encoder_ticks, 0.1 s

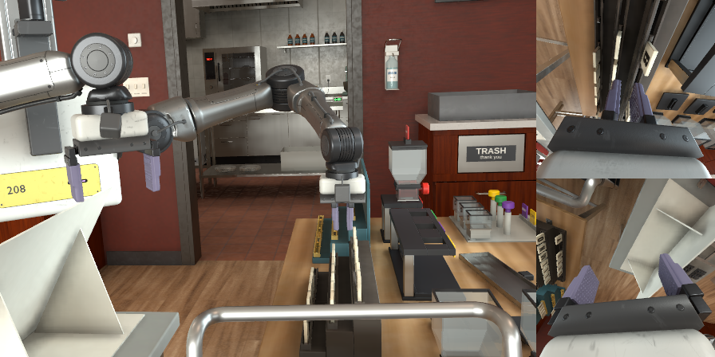R joints 103 6 -84 72 -80 101 -112, 553 45 357, 0 0 -100, 0 -100 0, 94. L joints 1 104 -19 108 99 -69 -21, 372 557 174, 0 0 -100, 57 82 0, 18. Torso joints 280. Base. Camera 1329 -110 508, -87 45 -19, 46 89 -5
3218,2111,1092,2870,1139,3193,778,94,2056,3234,1832,3274,3174,1266,1809,18,280,0,0,2048

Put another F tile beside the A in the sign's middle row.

3218,2110,1092,2869,1140,3193,777,94,1931,3187,2012,3257,3142,1207,1837,18,280,0,0,2048
